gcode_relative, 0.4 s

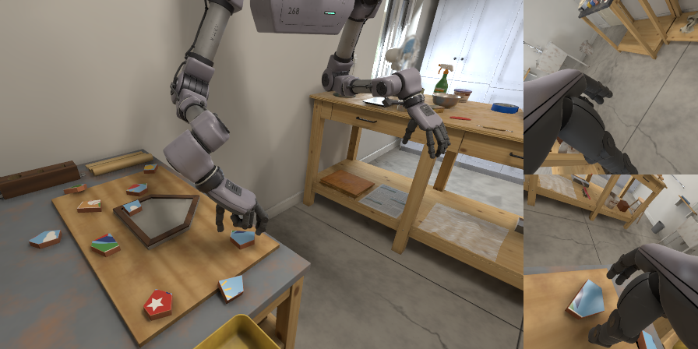R 396 -331 67, 0 0 -100, 36 93 0, 75, tips 15 2 124, 25 91 126, 5 91 125, -11 40 66, -27 37 60. L 306 321 161, -2 19 -98, -100 -2 1, 96, tips 15 12 123, 26 -105 124, 5 -106 125, -16 -106 122, -40 -102 103. Base. Camera 905 -487 485, -82 34 -46, 37 93 3

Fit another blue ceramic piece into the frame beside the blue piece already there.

T1 G91 G1 X-12.7 Y10.3 Z-15.3 A0.0 B0.0 C-0.5 S74.8
